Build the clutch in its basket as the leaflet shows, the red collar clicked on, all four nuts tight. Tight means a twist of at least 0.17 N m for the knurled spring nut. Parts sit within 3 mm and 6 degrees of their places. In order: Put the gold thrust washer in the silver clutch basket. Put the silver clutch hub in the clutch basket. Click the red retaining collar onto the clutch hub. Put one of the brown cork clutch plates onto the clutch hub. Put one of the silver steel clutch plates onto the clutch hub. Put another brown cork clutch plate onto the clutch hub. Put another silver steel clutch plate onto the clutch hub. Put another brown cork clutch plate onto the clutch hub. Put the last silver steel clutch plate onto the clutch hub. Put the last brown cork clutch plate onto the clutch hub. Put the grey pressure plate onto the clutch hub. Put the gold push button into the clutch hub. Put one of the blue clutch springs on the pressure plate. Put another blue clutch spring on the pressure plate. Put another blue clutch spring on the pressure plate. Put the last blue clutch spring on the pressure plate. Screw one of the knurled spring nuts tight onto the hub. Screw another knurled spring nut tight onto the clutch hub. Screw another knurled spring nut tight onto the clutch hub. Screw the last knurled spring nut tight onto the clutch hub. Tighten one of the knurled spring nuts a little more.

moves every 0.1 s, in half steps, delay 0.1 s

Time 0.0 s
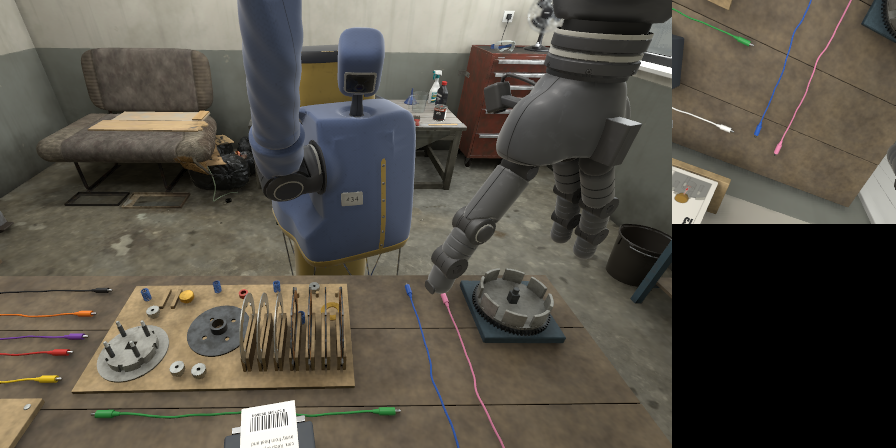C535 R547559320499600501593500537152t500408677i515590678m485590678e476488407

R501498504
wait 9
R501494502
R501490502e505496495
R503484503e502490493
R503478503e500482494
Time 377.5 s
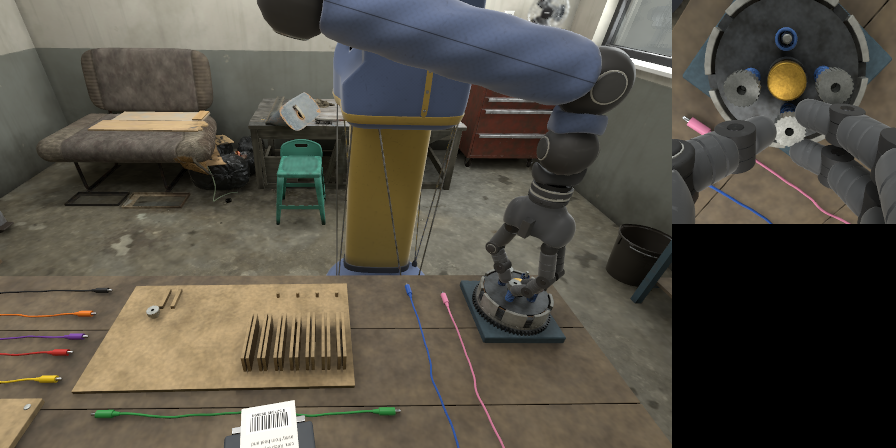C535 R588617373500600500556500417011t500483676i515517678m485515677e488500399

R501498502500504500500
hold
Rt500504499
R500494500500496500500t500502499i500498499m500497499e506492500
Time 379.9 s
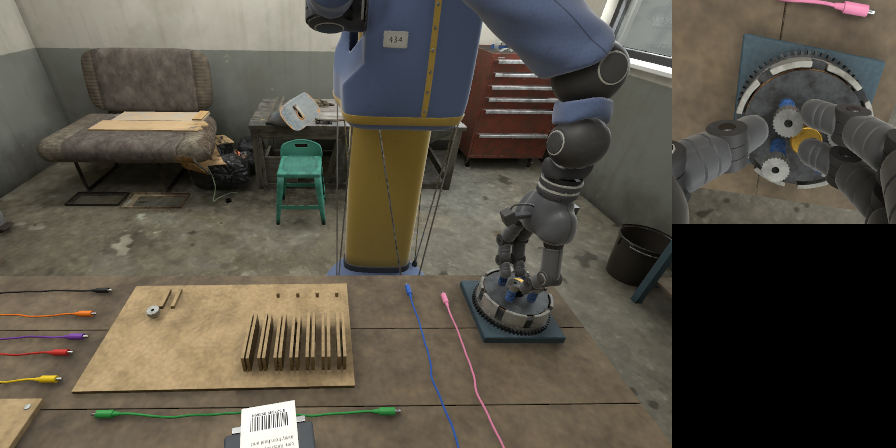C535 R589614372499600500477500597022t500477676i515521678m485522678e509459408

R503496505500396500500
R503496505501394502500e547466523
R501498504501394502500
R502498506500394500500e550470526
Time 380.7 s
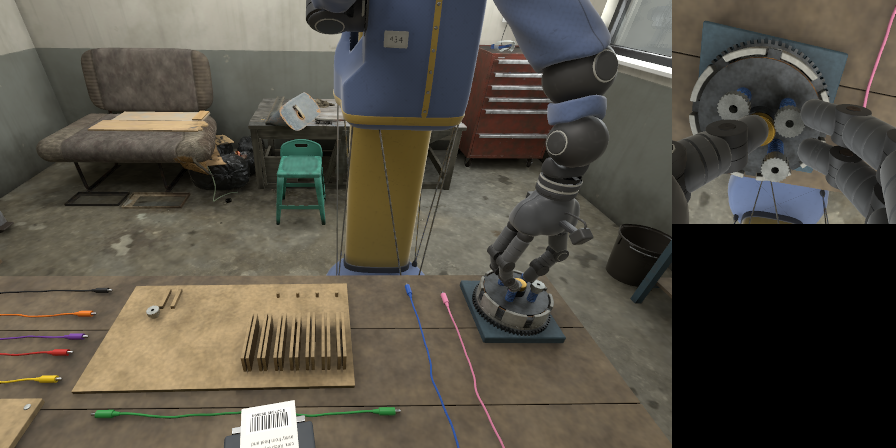C535 R589614373499600500403499476022t500477676i515521678m485522678e524446417

R499516502500464500500e480536478
R501508504499482502500e493522488
Re500512494
R503496503500500500500
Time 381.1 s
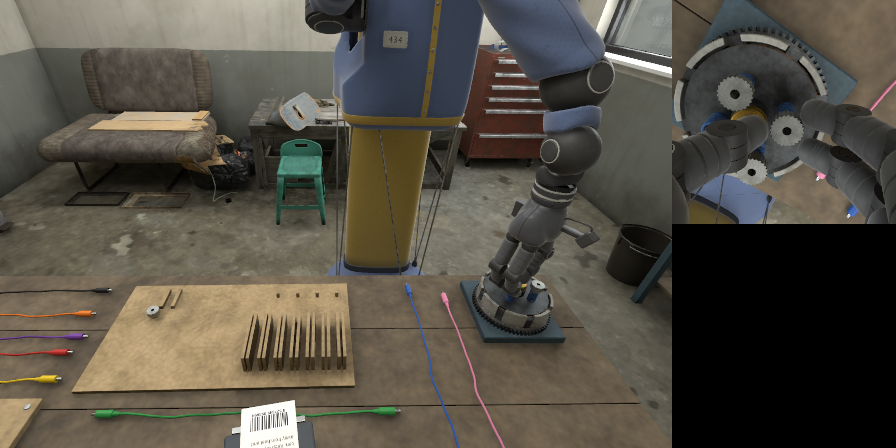C535 R588617373499600500415499447022t500477676i515521678m485522678e520451413

hold
R500498500500502500500t500504500i500495500m500496500
R500500500500506500500e494514493
R502500501500512500500i500495500m500496500e487520489
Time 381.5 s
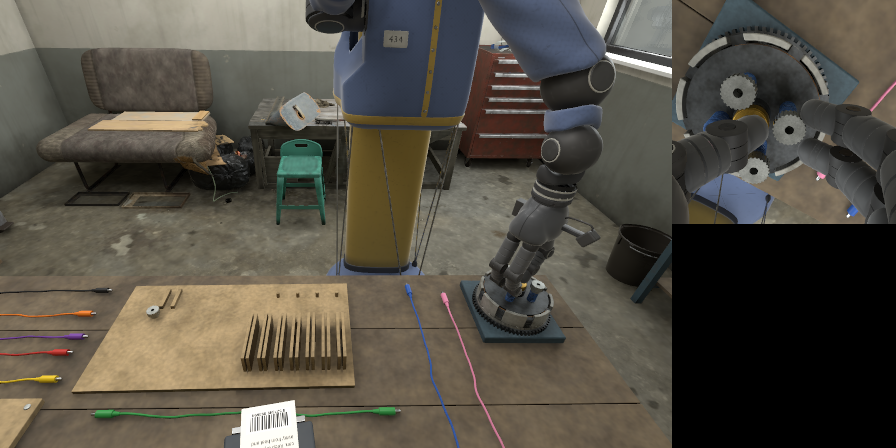C535 R588617373499600500415499448020t500478676i515520678m485521678e519452413

R502498501500520500500t500499500i500500499m500495500
R502498501500532500500i500501500
R503498503500552500500m500495500
R502498501498574501500i500499500m500499500
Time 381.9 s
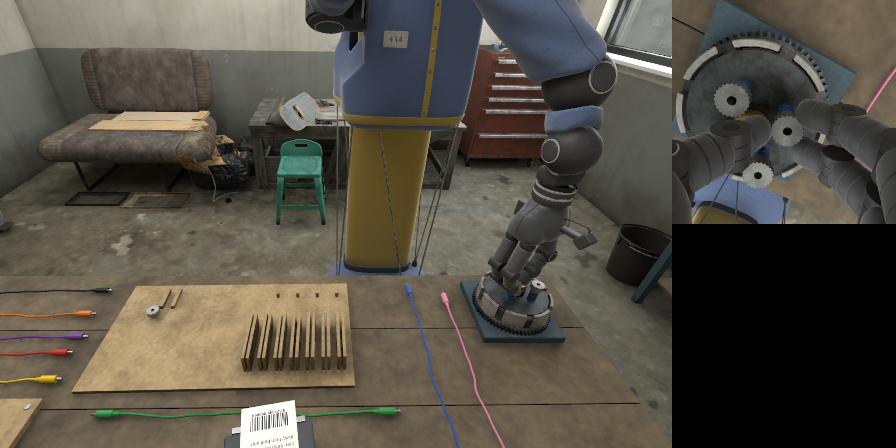C535 R588617373499600500408499462015t500479676i515518678m485516678e516455411

R504498499498590501500t500503499i500497499m500498499
R503498497499600498500t500505499i500494498m500496498
R502498493499604498500t500505499i500493498m500496498e468548480
R502500493500604500500
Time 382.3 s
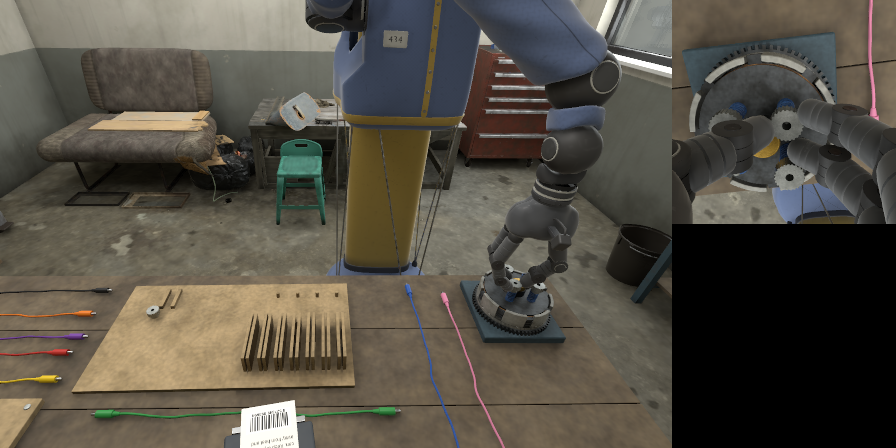C535 R589617373500600500403500526012t500481675i515519678m485513677e508463407

R501500496500604500500t500506498i500492498m500497499
R499498496498602501500t500506498i500492497
R497498497498602501500e478544487
R498500499500600500500
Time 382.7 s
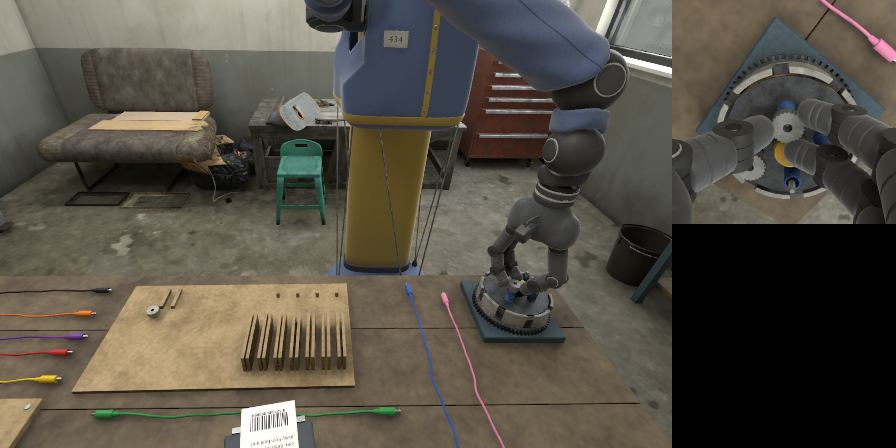C535 R589617372500600500451500587011t500481676i515519678m485511676e501473403

R496498499500602500500
R494500500500602500500e478546489
R494500502498600501500
R494498502498598501500
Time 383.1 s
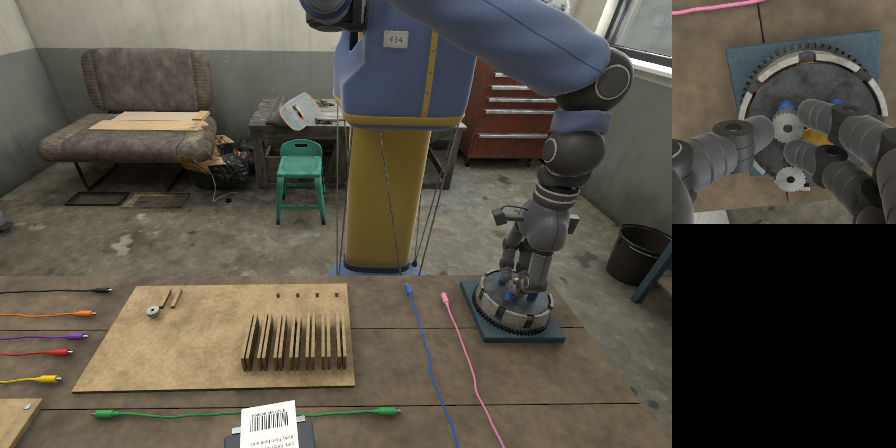C535 R589617371500600500526500597011t500482676i515518678m485511677e495482401

R497500503500598500500e486542493
R499500502500596500500i500495499m500493498
R499500502498596501500m500494498
R499500502498596501500m500493497e488542495
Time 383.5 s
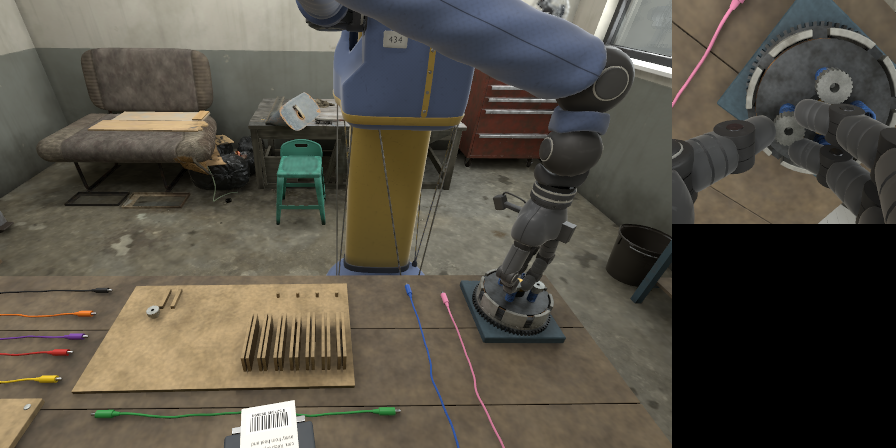C535 R588617372500600500585500553011t500482676i515517678m485514678e491490400

R499500504500598500500
R499500504500598500500e495534497
R499500504500596500500
R501500504500596500500
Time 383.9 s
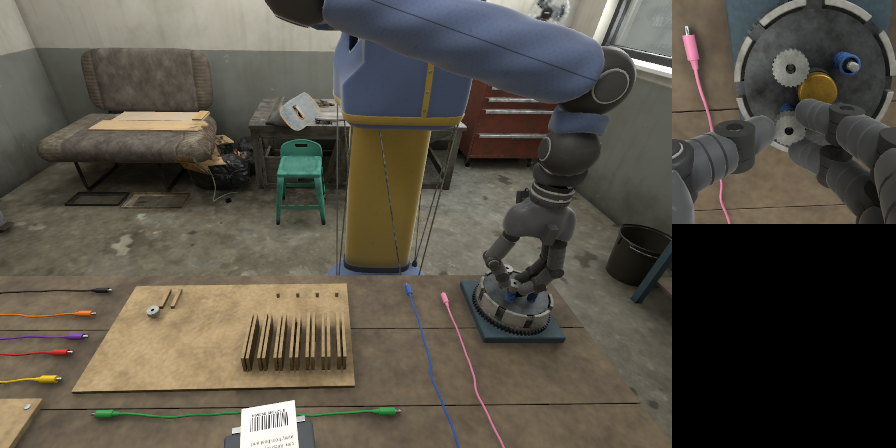C535 R588617372499600500598501482011t500483676i515517678m485514677e488498399

R501500504500594500500e493534498
R501500504498582501500e502494499
R501502504498566501500e515456502
R501500504500540500500e513460503
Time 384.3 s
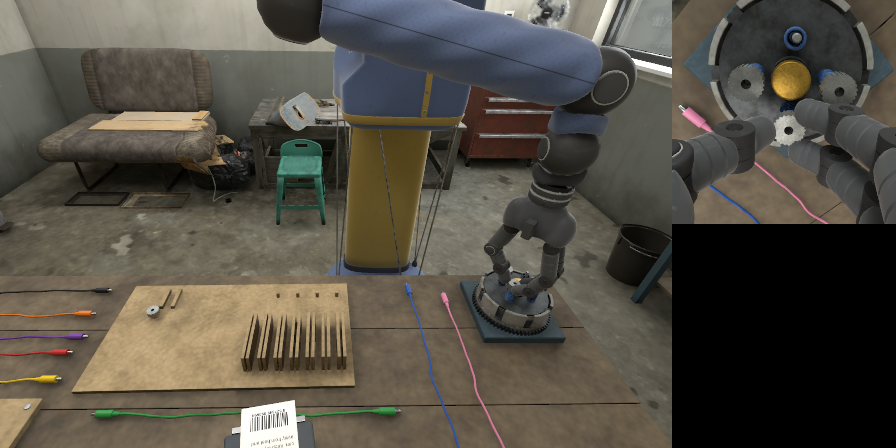C535 R588617373500600500564500423010t500482676i515517678m485514677e487502399

R501498502500514500500
hold
R501500502
Rt500504499i500496498m500494498
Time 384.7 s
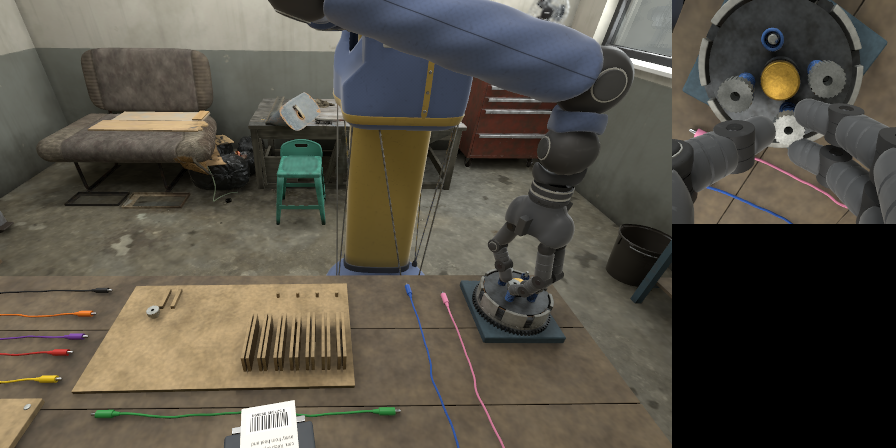C535 R588617373500600500549500413011t500482676i515517678m485514677e488496399

R501494502t500502499i500498499m500497499e506492500
R501486502501494502500t500499500i500501500m500501500e507472502
R501482502501478502500t500498500i500502500m500502500e518452506
R501480502500460500500t500497500i500502500m500504500e514452507
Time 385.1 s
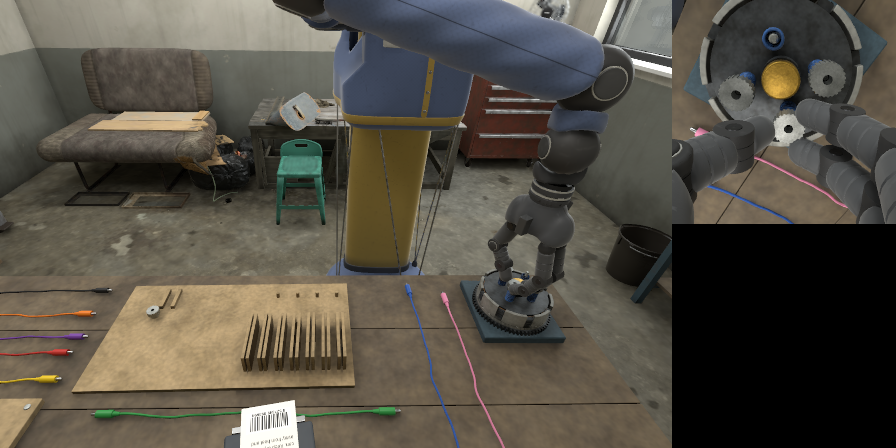C535 R588616373499600500550500413012t500482676i515518678m485514677e489494399

R501486502500436500500i500503500m500504500e510466506
R502494499500416500500t500498500m500505500e514470505
R501498498501412502500t500498501m500504501
R501498498501414502500e509488502
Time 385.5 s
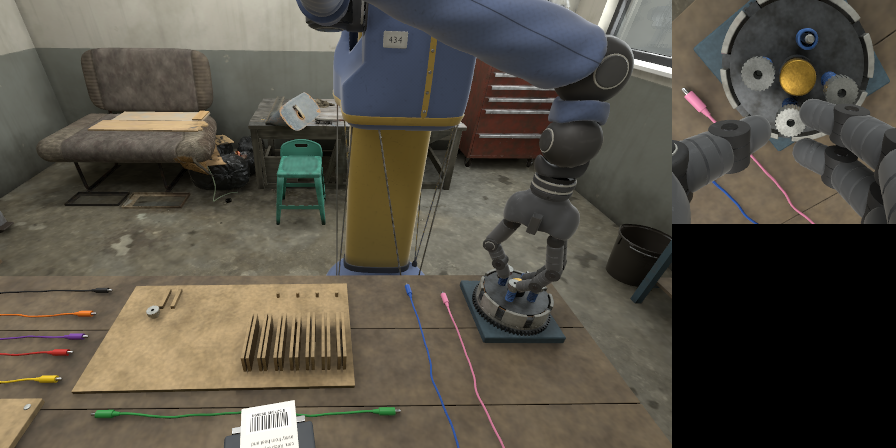C535 R587614373499600500583500445018t500479676i515521678m485518677e492484401

R504498499500414500500
R502498499500410500500
R504496501501406502500e523464508
R504498501501404502500
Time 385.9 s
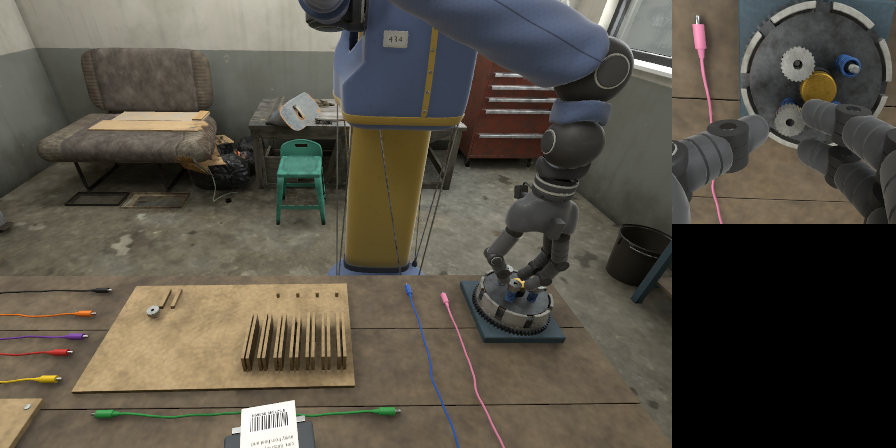C535 R587614372499600500600501510021t500477677i515521678m485521678e494479402

R504496501500400500500e528460511
R504498501500398500500
R504496499498400501500
R504500501501406502500e532468512
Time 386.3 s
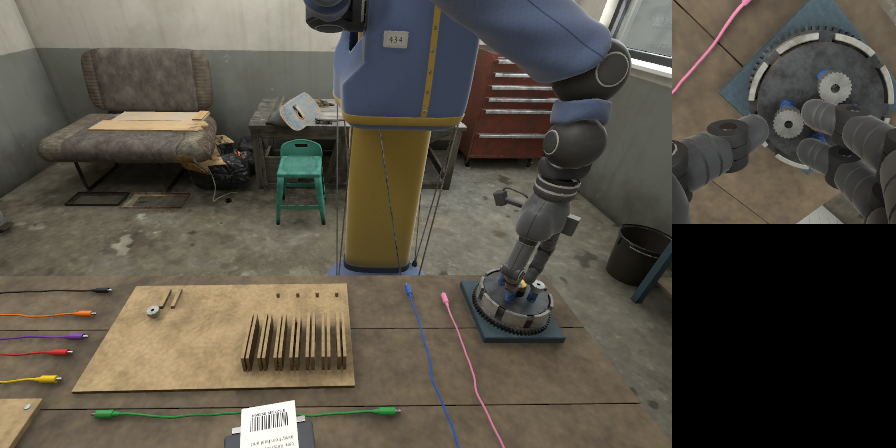C535 R588614372499600500565501576021t500477677i515521678m485521678e500469404

R505504503501416502500
R505510503500434500500
R503516503500456500500e510508497
R501512502500478500500e500518494
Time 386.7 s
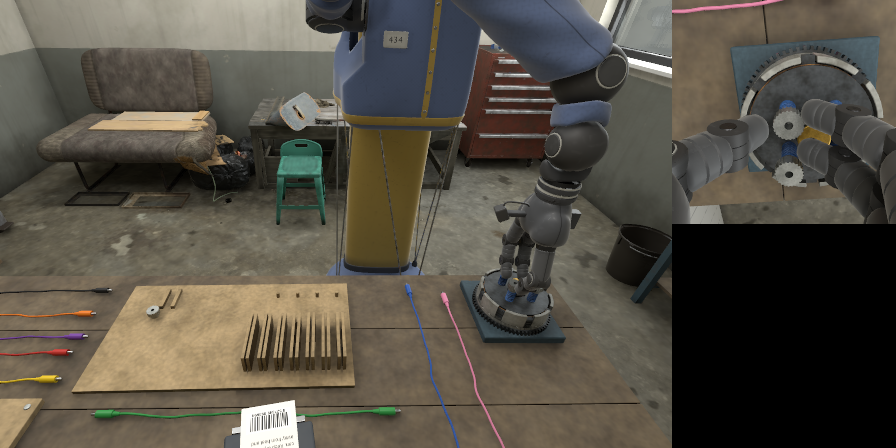C535 R588615372499600500507500600021t500477677i515521678m485521678e506463407

R501504502500492500500e498514494
hold
hold
hold
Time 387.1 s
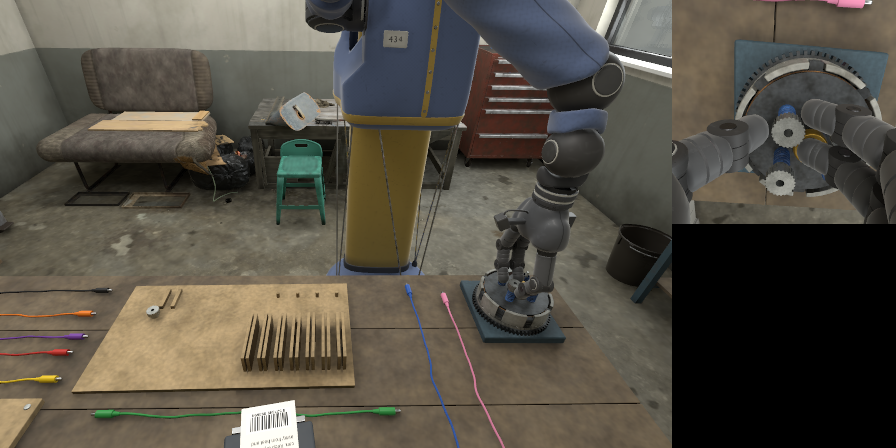C535 R588617371499600500497500600021t500477677i515521678m485521678e506465406

hold
R502498501498504501500t500505500i500494500m500495500
R502498501498508501500
R502498501500508500500t500505500i500494500m500495500
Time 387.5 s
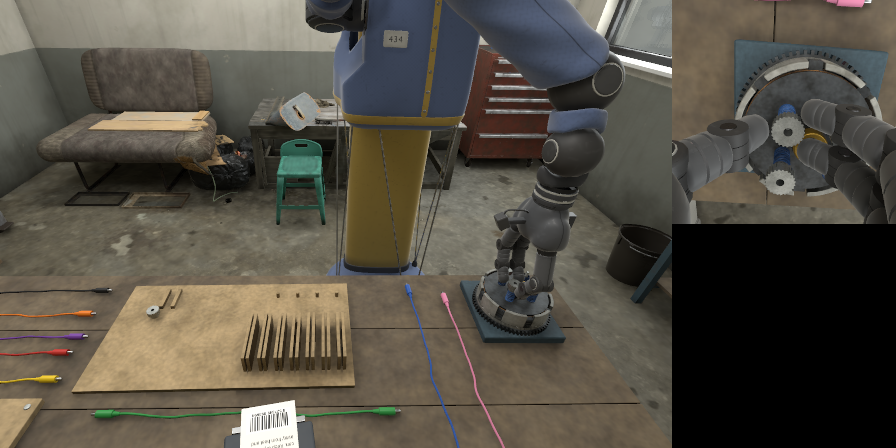C535 R588617371499600499498501600020t500478677i515520678m485520678e506465406

R501498502500510500500t500500499i500499499m500495500
R501500502500528500500t500505498i500495498m500497499
R501500502500550500500t500513494i500489495m500491496
R500498500500574500500t500520492i500484494m500487494e478534489
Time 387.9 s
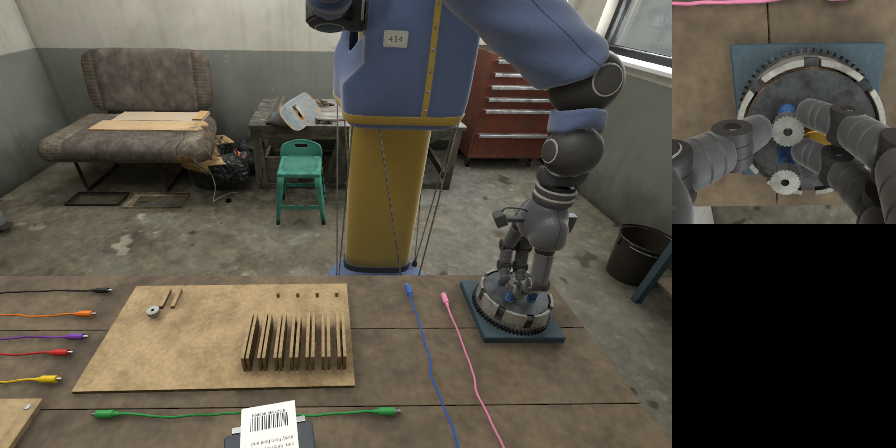C535 R588617372499600499511501599014t500480677i515518678m485516679e505467405

R499498502499592498500t500521491i500484494m500485494
R501496502499600498500
R501498502498600501500m500485493e478546487
R501498502498598501500
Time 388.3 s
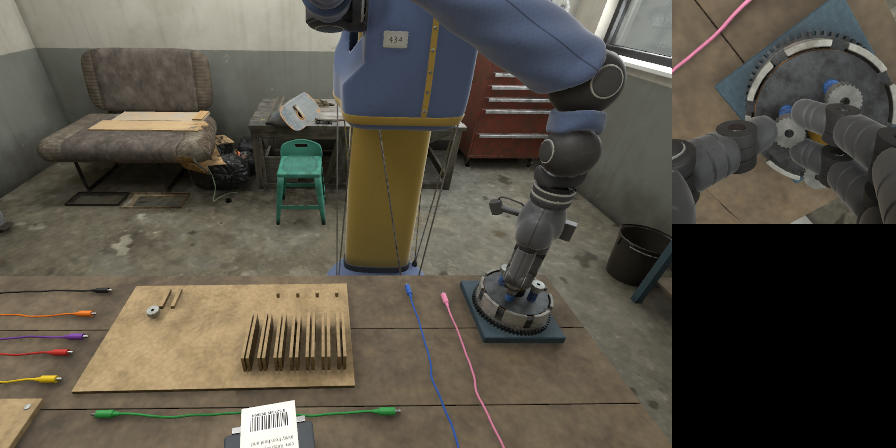C535 R588617372500600500569500572009t500484676i515514677m485516678e498475403

R502500501498600501500t500518492m500484493e483544490
R501500502500602500500
R501500502500600500500e488540493
R501500504498598501500
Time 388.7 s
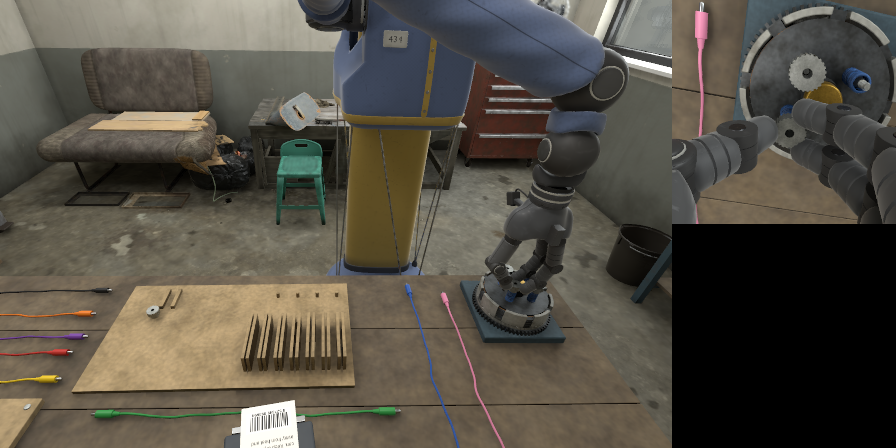C535 R587617372500600500600500505009t500484676i515515678m485516678e493484401

R503498503498598501500
R502500501500598500500e490540494
R501500502500586500500e504506499
R500500500498574501500i500488495m500482493e506494500
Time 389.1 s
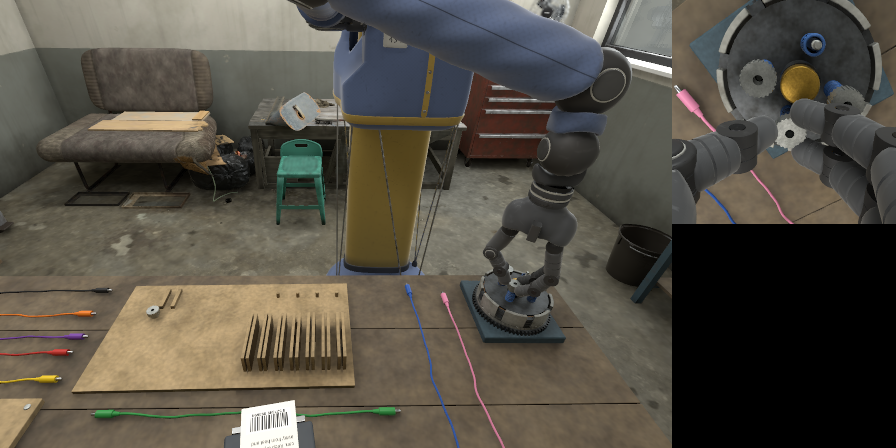C535 R588617373500600500577500436009t500484676i515513677m485517678e490492399

R500500500498548501500
hold
R498500499500506500500
hold
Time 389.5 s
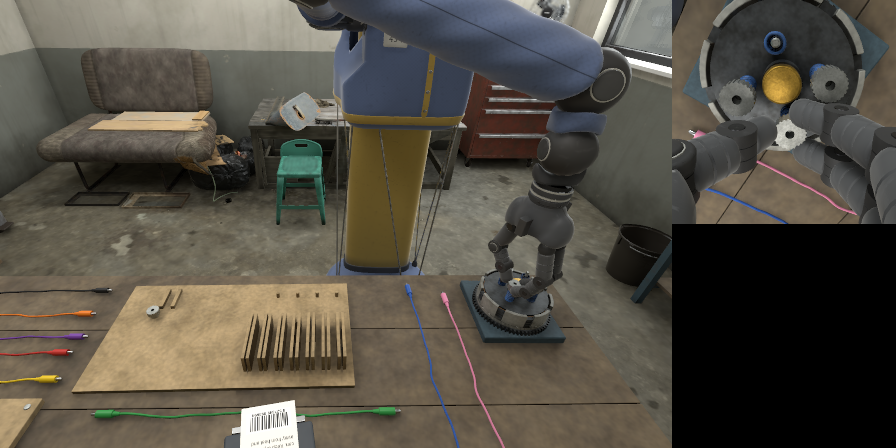C535 R588617373500600500550500413009t500484676i515513677m485518678e490492399

Rt500517492i500491496m500482493
R498498499t500508497i500496498m500492497
R498496499t500499500i500501500m500501500
R498490499t500498500i500502500m500502500
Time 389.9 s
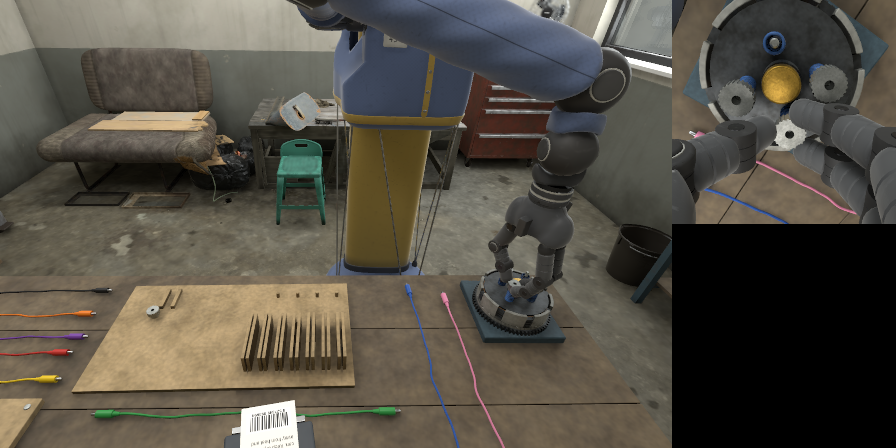C535 R588617373500600500549500413010t500483676i515513677m485518678e490492399

R498484499t500498500i500503500m500502500
R494472500t500497500i500504500m500503500
R490460501t500494500i500508500m500504500e495470505
R466462503501498502500i500508500e473470507
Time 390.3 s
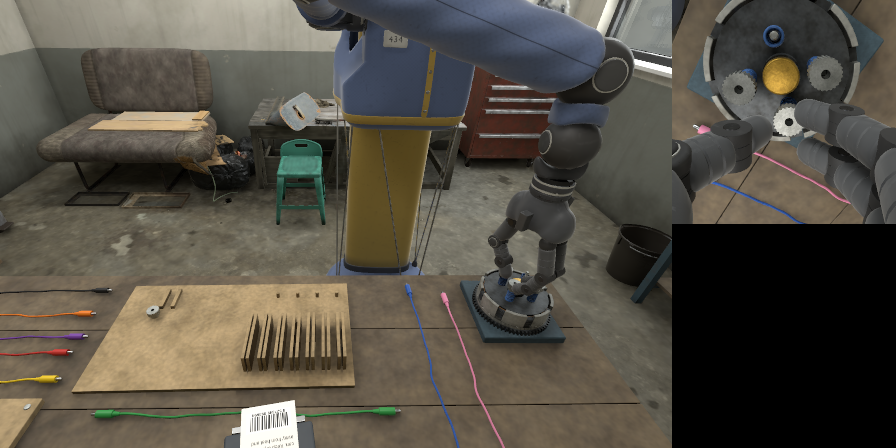C535 R587613373500600500548500412018t500479676i515517678m485522679e489490400

R433472504501496502500e436482509
R405484503500496500500e414486513
R395490501500494500500
R393494502500494500500
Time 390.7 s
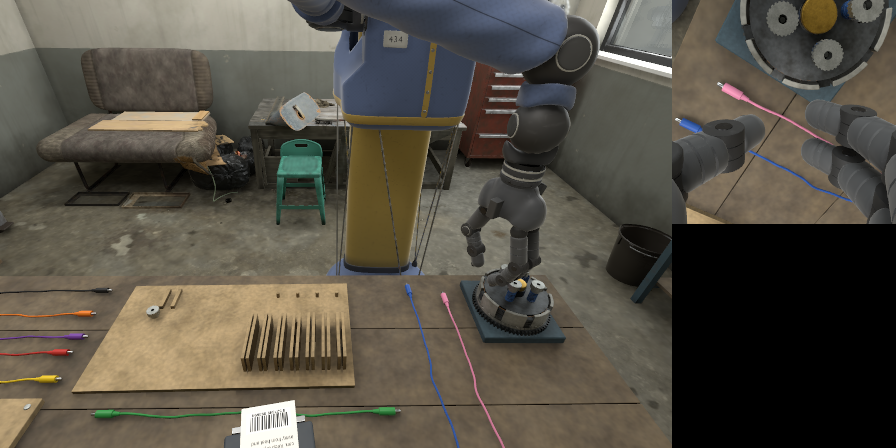C535 R570608373499600499551500414027t500475676i515524678m485524679e476484402

R395498501501494502500e407496523
R395500501501494502500e412496526
R395502501501492502500e413496530
R391502502501492502500e412498534
